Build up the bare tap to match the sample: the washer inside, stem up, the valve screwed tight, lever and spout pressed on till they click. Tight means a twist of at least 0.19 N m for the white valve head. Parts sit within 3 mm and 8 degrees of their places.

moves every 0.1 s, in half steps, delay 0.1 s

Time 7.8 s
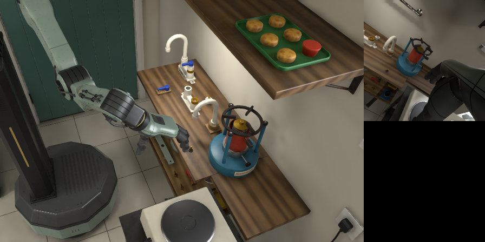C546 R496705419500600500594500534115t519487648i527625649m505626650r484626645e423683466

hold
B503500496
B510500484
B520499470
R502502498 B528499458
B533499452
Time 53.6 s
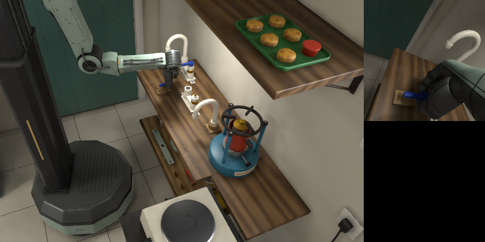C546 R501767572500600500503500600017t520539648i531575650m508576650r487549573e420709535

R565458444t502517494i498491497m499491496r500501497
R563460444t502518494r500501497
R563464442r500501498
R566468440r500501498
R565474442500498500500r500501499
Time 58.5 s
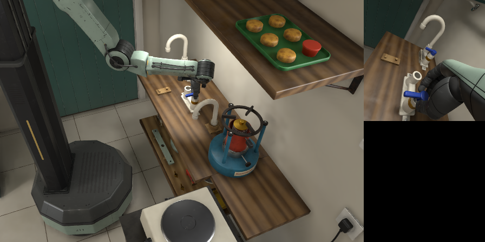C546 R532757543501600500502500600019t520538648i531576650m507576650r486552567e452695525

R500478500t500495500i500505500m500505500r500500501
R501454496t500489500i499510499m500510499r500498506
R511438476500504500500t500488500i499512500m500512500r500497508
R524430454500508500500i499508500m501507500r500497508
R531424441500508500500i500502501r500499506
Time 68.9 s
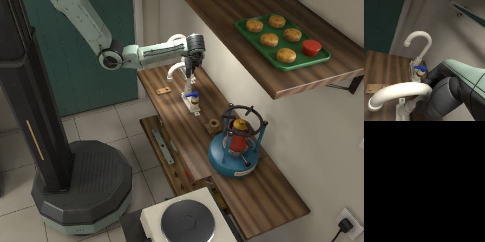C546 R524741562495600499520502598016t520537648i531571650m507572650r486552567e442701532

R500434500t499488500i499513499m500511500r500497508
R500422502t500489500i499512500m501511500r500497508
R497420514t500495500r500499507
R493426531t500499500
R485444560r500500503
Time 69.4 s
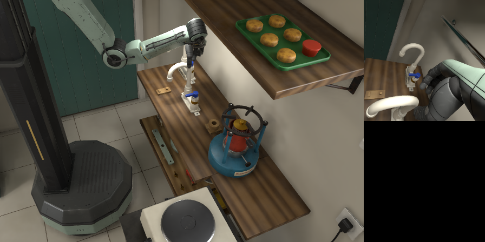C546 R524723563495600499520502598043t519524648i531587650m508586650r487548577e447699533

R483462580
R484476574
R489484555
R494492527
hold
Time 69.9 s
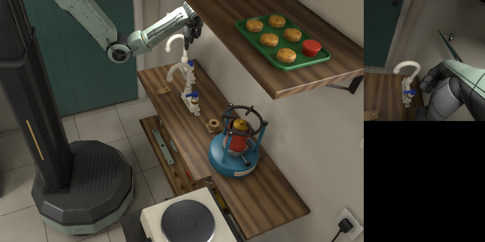C546 R520712580495600498520503598044t519524648i531587650m508587650r487548580e449697540

hold
R500500500
hold
R500500502
hold
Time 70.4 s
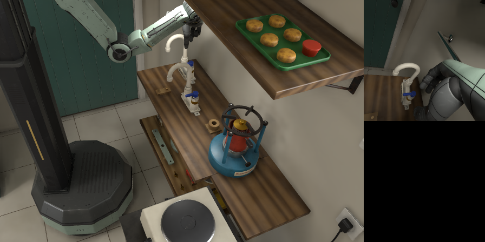C546 R520712581495600499520502598044t519524648i531587650m508587650r487548580e449697540

hold
hold
hold
hold
hold
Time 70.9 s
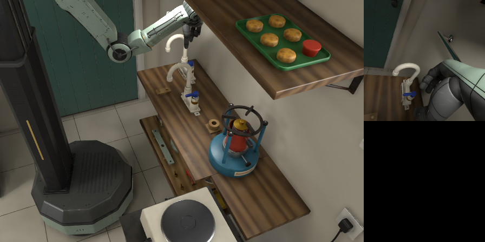C546 R520712581495600499520502598044t519524648i531587650m508587650r487548580e449697540

hold
hold
hold
hold
hold
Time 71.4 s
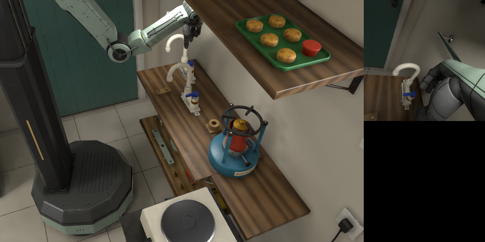C546 R520712581495600499520502598044t519524648i531587650m508587650r487548580e449697540

done
